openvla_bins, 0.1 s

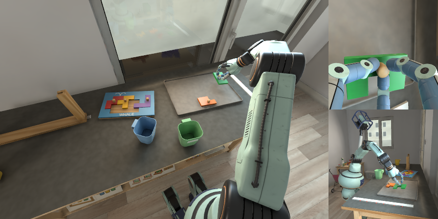R 360 -220 861, -37 24 90, 29 -89 36, 13, tips 0 -15 146, 12 7 146, -13 8 146. Base. Camera 636, 0 -62 -79

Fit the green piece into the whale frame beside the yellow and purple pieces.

109 131 122 127 129 129 0 128 128 128 128 128 128 128 128 128 128 128 128
